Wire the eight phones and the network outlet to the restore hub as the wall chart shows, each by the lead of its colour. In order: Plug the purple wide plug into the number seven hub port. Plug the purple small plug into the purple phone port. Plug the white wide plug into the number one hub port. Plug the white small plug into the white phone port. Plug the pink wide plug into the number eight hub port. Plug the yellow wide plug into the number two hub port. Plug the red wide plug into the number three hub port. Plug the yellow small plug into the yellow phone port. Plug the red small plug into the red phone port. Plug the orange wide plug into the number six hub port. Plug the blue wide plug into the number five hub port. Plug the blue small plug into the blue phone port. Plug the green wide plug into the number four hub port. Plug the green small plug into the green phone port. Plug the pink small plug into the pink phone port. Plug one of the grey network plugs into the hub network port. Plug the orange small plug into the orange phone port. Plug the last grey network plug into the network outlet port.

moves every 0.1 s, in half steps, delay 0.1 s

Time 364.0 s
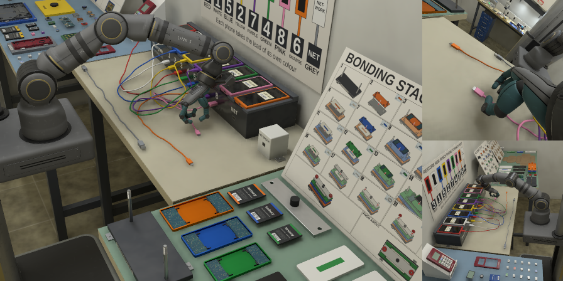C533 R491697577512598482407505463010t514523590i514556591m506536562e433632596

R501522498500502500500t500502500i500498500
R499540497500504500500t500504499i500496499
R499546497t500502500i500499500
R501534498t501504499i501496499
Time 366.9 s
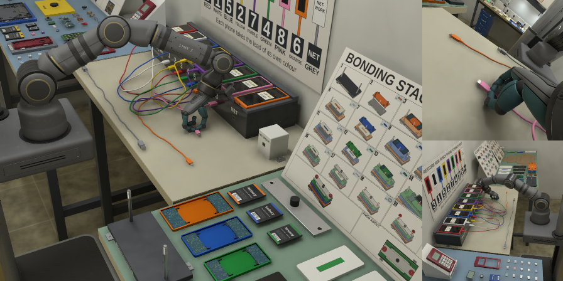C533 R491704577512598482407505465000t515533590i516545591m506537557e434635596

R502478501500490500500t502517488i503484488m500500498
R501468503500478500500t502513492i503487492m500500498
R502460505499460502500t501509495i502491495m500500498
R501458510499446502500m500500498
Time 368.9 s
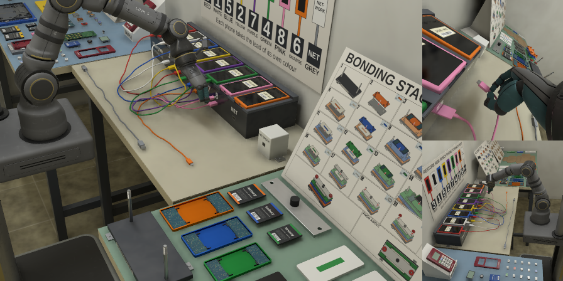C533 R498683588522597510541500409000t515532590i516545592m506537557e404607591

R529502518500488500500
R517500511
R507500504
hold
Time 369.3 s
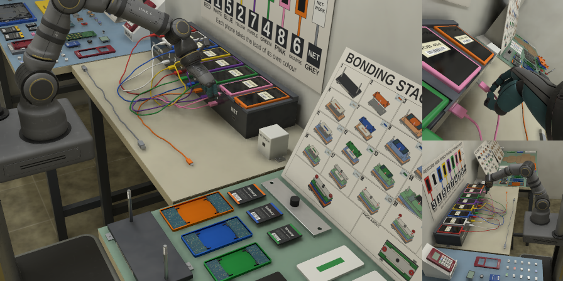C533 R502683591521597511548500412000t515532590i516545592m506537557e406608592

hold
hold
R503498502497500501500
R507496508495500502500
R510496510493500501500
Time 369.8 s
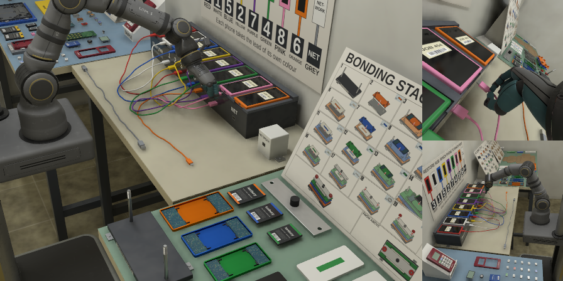C533 R503683591521597511548500412000t515532590i516545592m506537557e407609592

R513496510
R512498507497500501500
R511498504
hold
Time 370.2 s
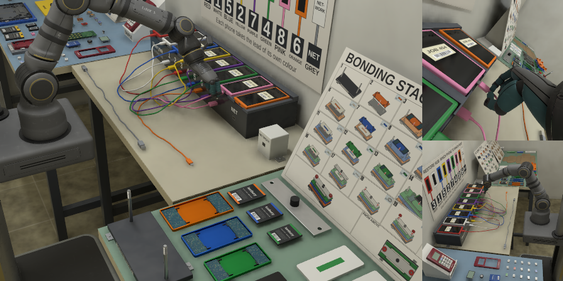C533 R504683592520598508548497412000t515532590i516545592m506537557e408610594

R505500503m500500501
hold
hold
R507498504t501505498i501495498
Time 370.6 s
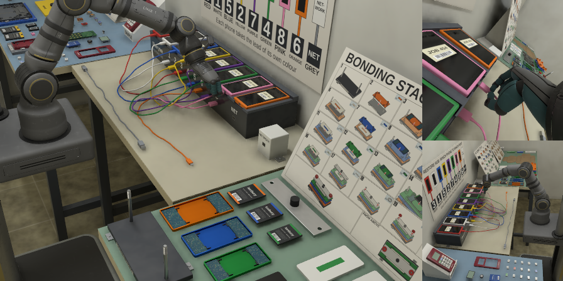C533 R505683592520598508548497412000t514532590i516545592m506537558e409610594

R509496505t501506497i501495497
Ri501494497
Rt502507496i501493496
hold
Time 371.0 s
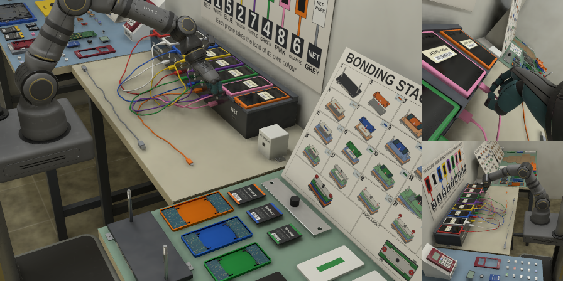C533 R505682593520598508548497412000t514533590i516545592m506537558e410611594

Rt502508496i501492495
hold
Rt502509495i501491494m500500499
hold
R506500506t502510494i501490493
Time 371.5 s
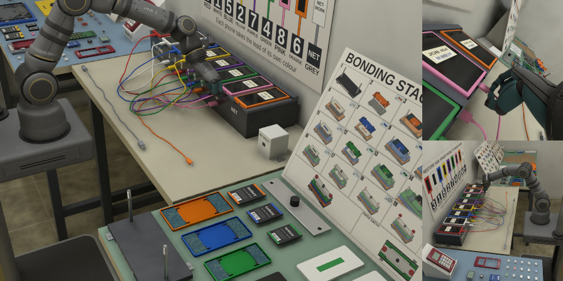C533 R505682593520598508548497412000t514533590i516545592m506537558e410611594

R508498507
R512498511t503512494i502489493
R516498516
R518498517t502513493i501487492m500500499
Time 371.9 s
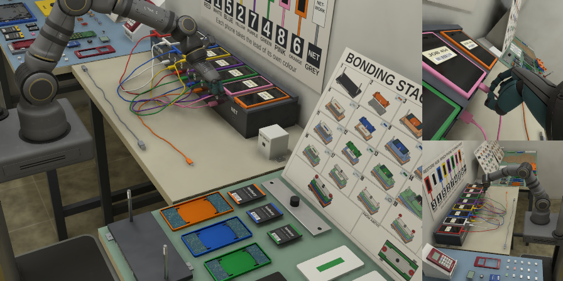C533 R506682593520598508547497412000t514533590i517545592m506537557e410611594

Rt504513492i503487491
hold
R511500509t504514491i503485490m500501499
R505500503
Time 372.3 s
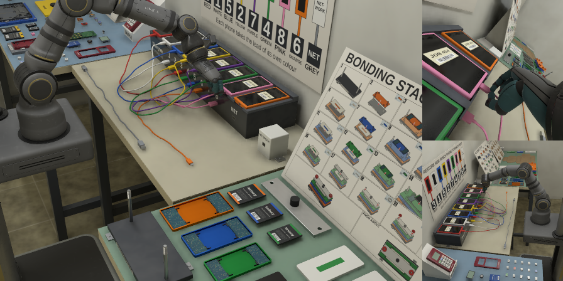C533 R506682593520598507547497412000t513533590i516546592m506537556e411612595

R503500502t504515490i503484489
R502500501
R502500501t504517489i504484488m500500499
hold
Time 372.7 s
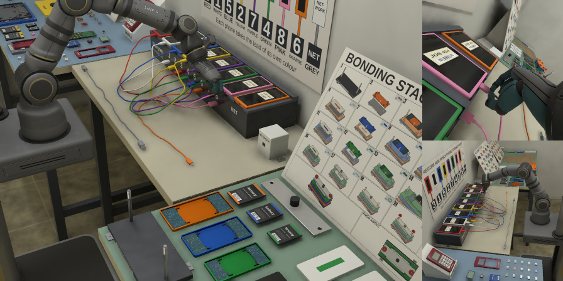C533 R506682593520598508548497412000t513533591i516545592m506538555e410611595

Rt504518488i504483487
hold
Rt504519487i504482486m500500499
R503500499
Rt504512491i503488490m500500501
Rt502500497i500500497m499500505
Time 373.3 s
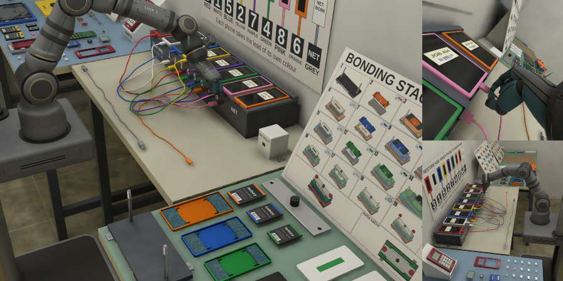C533 R506682593520598508548497412000t513534591i516545592m506537554e410611594

Rt501491501i499509499
Rt501489502i499511500m500500503
Rt501488502i499511501m500500502
Rt500494500i499505501m500500502
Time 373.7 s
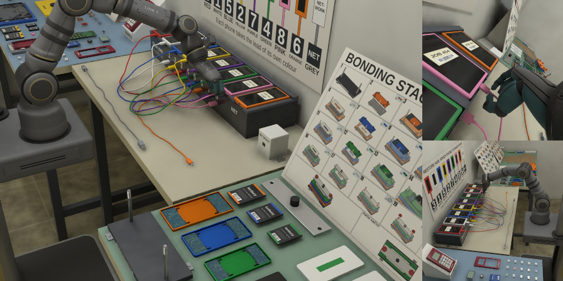C533 R506682593520598508548497412010t514524591i515555591m505537559e410611594

Rt500499499i500501500m500499504
Ri500499500
R499500497
R497496496t500501500
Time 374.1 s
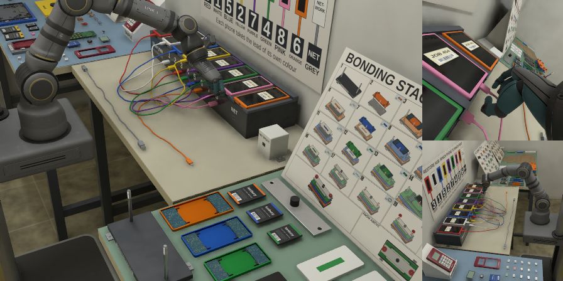C533 R506682593520598508548497412011t514522591i515556591m505536562e410611594

R490482492
R477468487500504500500
R455468475502518501500
R433478460502536501500
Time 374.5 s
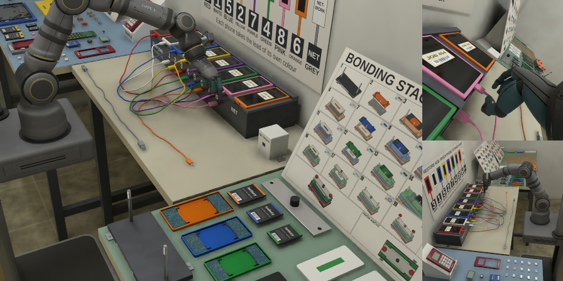C533 R504679592520598508547497412011t514523591i515556591m505536563e408610593

R422500452503556502500
R418520450503570502500
R419532453503576502500
R419536453503578502500
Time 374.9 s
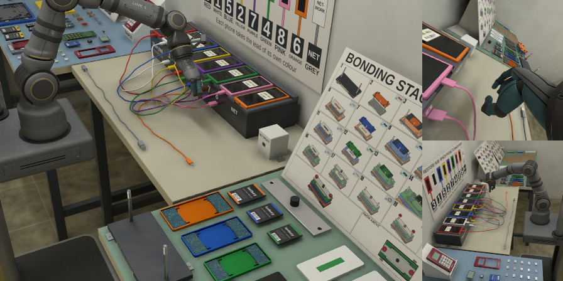C533 R489680583522598502511500401011t514523591i515556591m505536563e402607591

R419536453503578502500
R420538451503580502500
R420538451502580501500
R422536452502580501500
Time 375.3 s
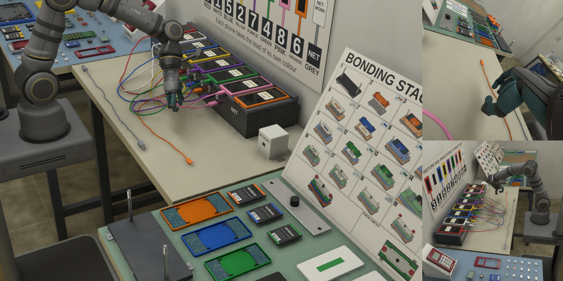C533 R477685575521598496471502404011t514523591i515556591m505536563e402607591

R422536452503578499500
R422536452503578499500
R422536452503576499500
R425534454503574499500
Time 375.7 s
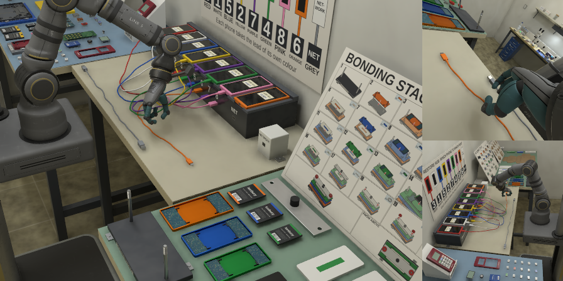C533 R463692567518598488431504428011t514523591i515556591m505536563e403607590

R437528461503562499500
R453522469503548499500
R471514482500530500500
R485506490500516500500
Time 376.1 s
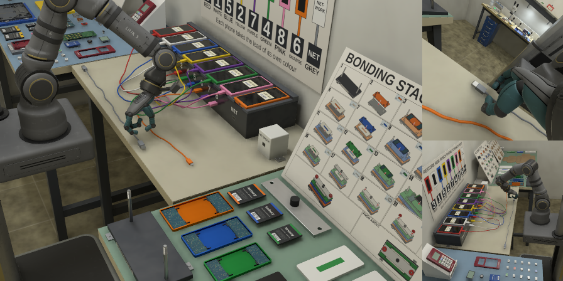C533 R453696560514598484410505456011t514523591i515556591m505536563e404607588

hold
hold
hold
hold
R498522499500494500500t500501499i500498499
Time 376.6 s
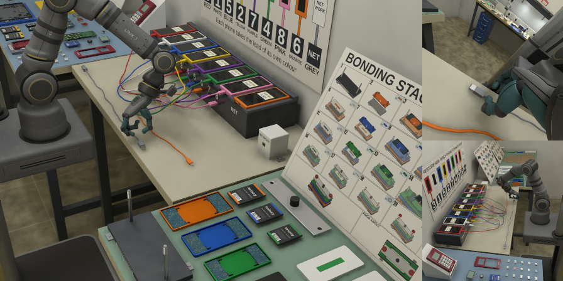C533 R452697559513598483408505460011t514523591i515556591m505536563e404607588

R497540498500490500500t501508497i501492497m500500498
R497546498t500502499i500498499m500501500
R498534499t501508497i501493497m500500498
R500522500500498500500t500498502i500502502m500500501
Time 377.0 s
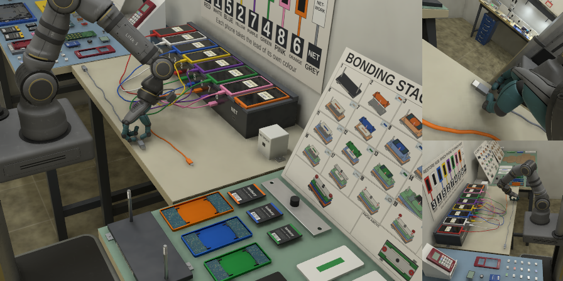C533 R451703559514598483410505456004t515528589i515551590m505537562e407608589

Rt500501500i500498500m500500499
R502506501t499495502i499504502m500500501
Ri499504502
Ri499505503
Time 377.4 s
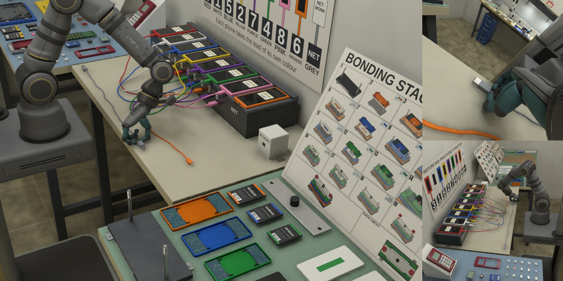C533 R451704559514598483410505456004t515527589i515551589m505536562e407608590

Rt500497502i499505503
hold
Rt500500502i499501503
R500500500t500503501i500498502
R500498500i500497502
Rt500504500i500496501
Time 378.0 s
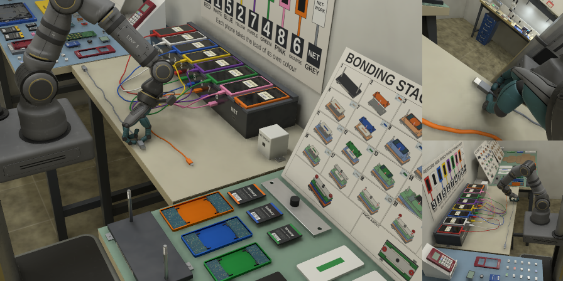C533 R451704559514598483410505456004t515527591i515550591m505536562e407608590

Rt500504500i500495500
Rt500504500i501495500
Ri501495500
R503500499t501503498i501496498
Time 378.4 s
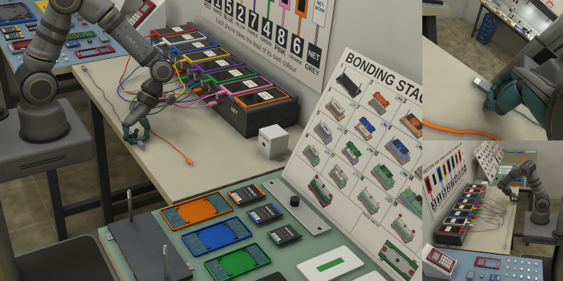C533 R451704559514598483410505456000t515531591i516546592m505536562e407608589

Rt501511493i502489493m500500498
Rt503519487i504483486m500500497
Rt502516490i503485490
Rt501511494i502490494m500500497
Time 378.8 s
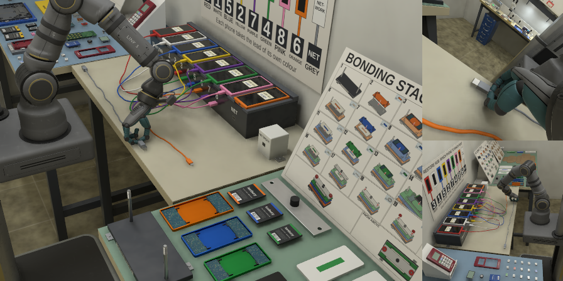C533 R451704559514598483410505456000t515532589i516544591m506536560e407608590

Rt501508496i502492496
Rm500500497
Ri502491495
R500496500
R502488501t501509495m500500497
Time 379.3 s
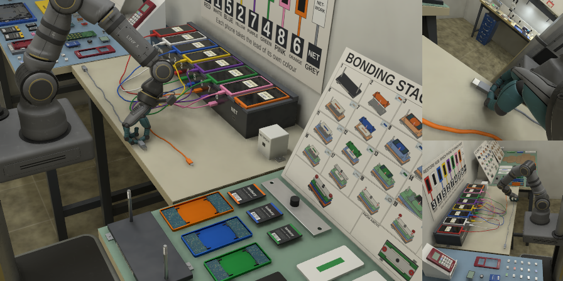C533 R451704559514598483410505456000t515532590i516544591m506537556e407608589

R508470502500494500500
R516454504500486500500
R531442506500472500500
R544438508499460502500m500501499
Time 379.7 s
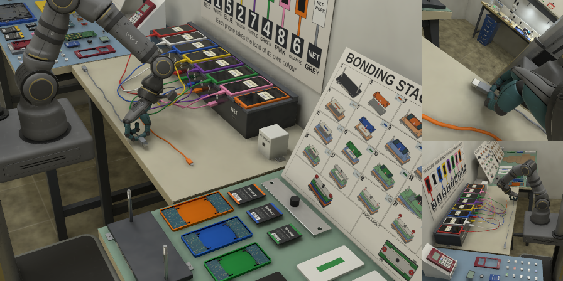C533 R452700559514598484412505453000t515532590i516544591m506537554e405607589

R552446509499448502500
R558456507497440501500
R559468505498436499500
R559474505498434499500
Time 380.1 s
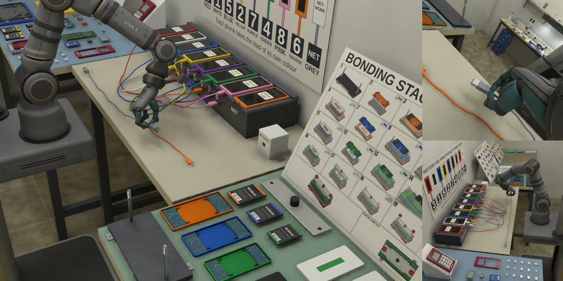C533 R460691561518598488428505431000t515532590i516544591m506537553e401606588

R557482504498434499500
R557486504497434498500
R558492507497436498500
R557498509497436498500
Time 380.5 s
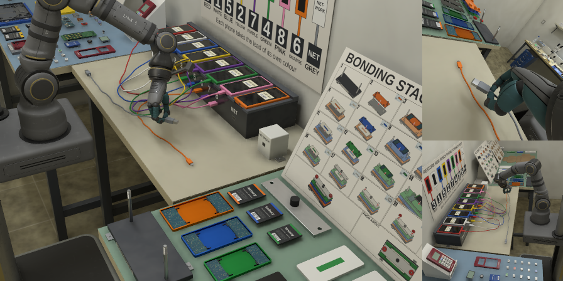C533 R470687562521598495459504409000t515532590i516544591m506538553e399605587

R559502510497436501500t501511494i502489493
R557506509497434501500t501510495i502490494
R559510510498434499500t502512493i503488492
R558514511498434499500t502514492i503487491
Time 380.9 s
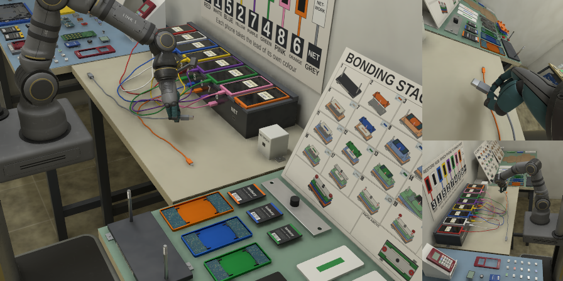C533 R480687564522598501497502400000t515532590i516544591m506538553e399605587

R563518514497436498500t502516490i503485489
R566522516497440498500t503518489i504484488
R566526521499452497500t503519487i504482486
R564530524501466498500t503519487
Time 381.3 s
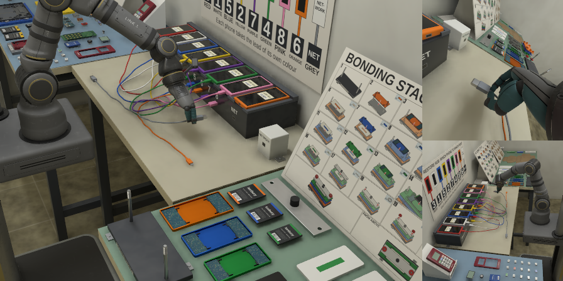C533 R492690567520598508538500407000t515533590i516544591m506538553e403606587

R561532527501482498500
R558530528t503517489i504483488e552528513
R552524526t502516490i503485489
R544516524t503516490i504484489
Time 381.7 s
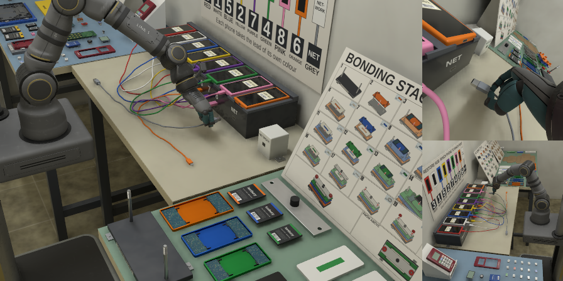C533 R501695571520597511548500412000t515533590i516544591m506538553e410610589

R530508517t503518488i504483487
R517504510t503519487i504482486
Rt503516490i504485489
Rt502512494i503488493m500501499
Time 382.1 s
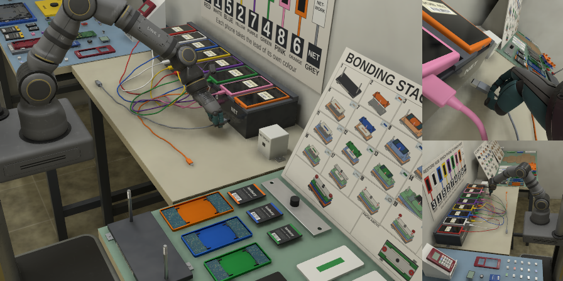C533 R507697575520597511548500412000t515533590i516544591m506537553e415613591

Rt501509496i502491495
hold
hold
hold
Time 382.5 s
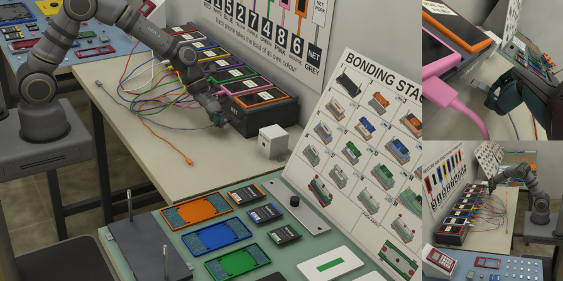C533 R507697575520597511548500412000t514532590i516544592m506538552e415613591

R503496502502504501500
R505494503502508501500
R509492505503512502500
R508492507503512502500
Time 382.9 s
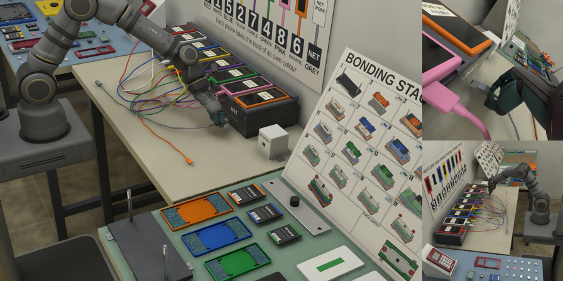C533 R508697575520597511545501410000t514532590i516544592m506538552e416613591

R510494506
R510496506502506501500
R510498506
R509500505
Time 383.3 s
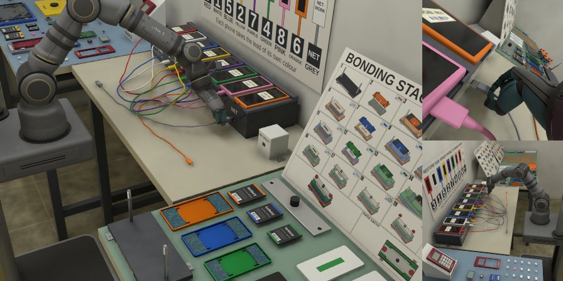C533 R509696576520597512541503409000t514532590i516544592m506538552e417615591

R507500504
hold
hold
Rt502511494i502489493m500499501
Rt503513492i503487491
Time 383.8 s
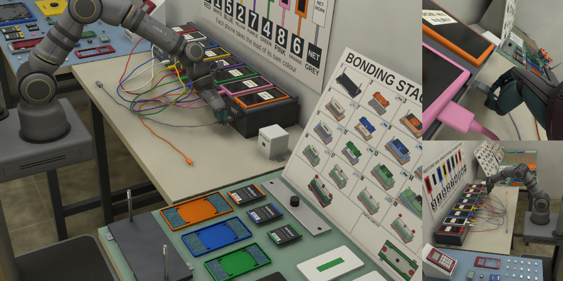C533 R510696576520597512540503409000t514532590i516544592m506538552e418615591

Rt503515491i503486490
R502500501500498500500t503518488i503483487
R505500507501494498500t503519487i504482486
R508502511501488498500t504520486i505481485
R512502516501486498500i504481485
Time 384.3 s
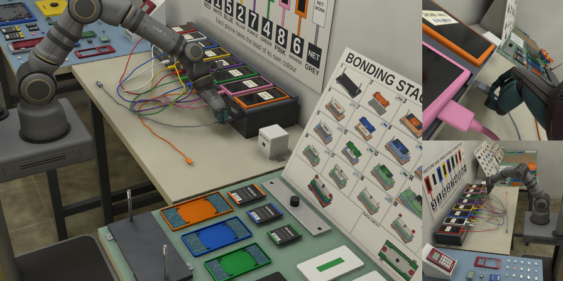C533 R510696577520597512542503409000t514533590i516544592m506537553e418615591

R516500516501488498500
R519500515
R521500516
R524500518
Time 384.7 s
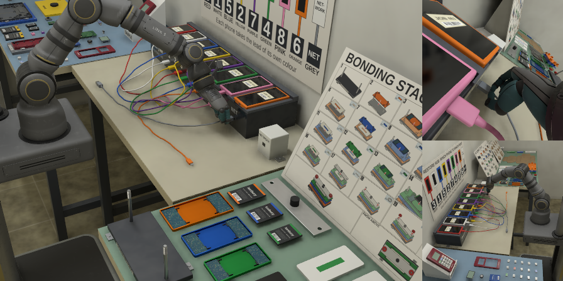C533 R512696578520597514547503412000t514533590i516544592m506537553e418615591

R526500519
hold
hold
R513500514
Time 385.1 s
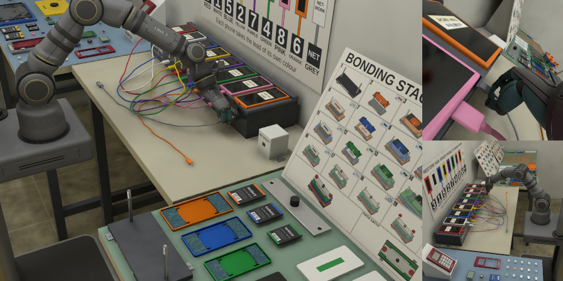C533 R512696578520597513546503411000t513533590i516544592m506537553e419616591

R505500507
R501500503
R499500502
hold
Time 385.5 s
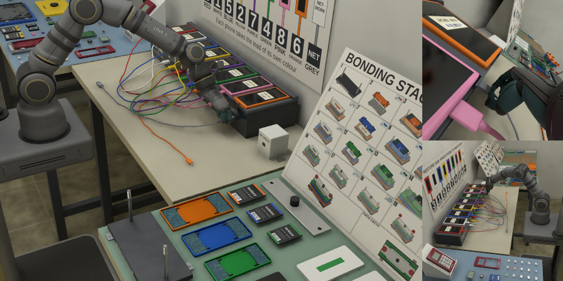C533 R512696578520597514547503412000t514533590i516544592m506537553e418615591

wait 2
Rt504517488i504483487
R501500503t502507495i501494494m500499504
Rt501495500i499507499m500501506
R497496501t501490502i499511500m500499505
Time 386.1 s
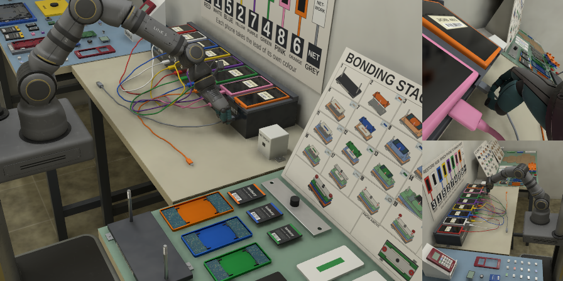C533 R512696578520597514547503412000t514532590i516546591m506537556e418615591

R490482497t500488502i498511500m500500503
R480468487498502499500t500492500m500500502
R465462472500516500500t500497499i500503500m499500504
R454468456499532502500t500500499
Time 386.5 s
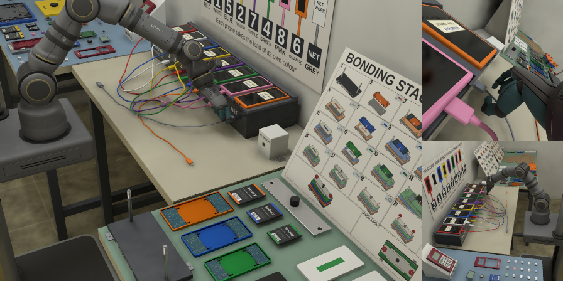C533 R510693577521597514547502412012t514522591i514557591m506537559e416614591

R451484448501552503500t500501500i500499500
R456498443501564503500m500500501
R462508445501572503500
R465512444501572503500
